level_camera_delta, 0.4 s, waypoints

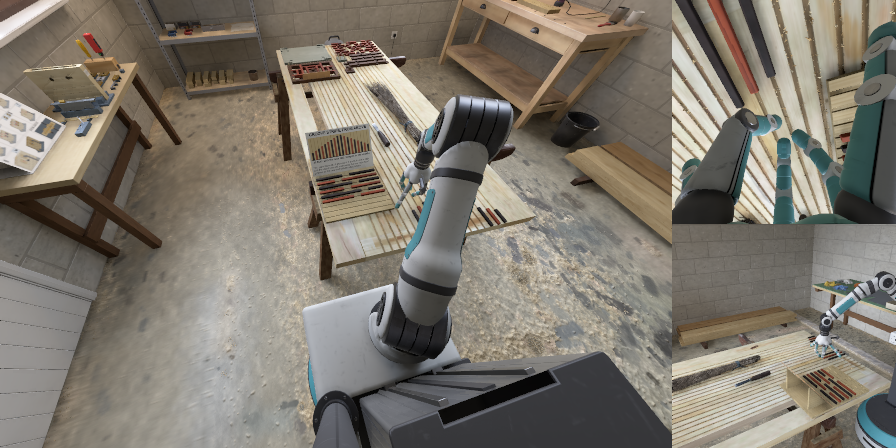R 323 724 657, 1 100 2, -55 -1 84, 19, tips 0 -18 146, 113 -36 129, 11 15 147, -10 14 146, -113 -37 129. Base. Head -15 56. Camera 1538, 0 83 56, 100 0 0

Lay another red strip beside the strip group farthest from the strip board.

R367510531498534502501t500500499i500500500m500500500r500500500l501500501 B500500500 E501500
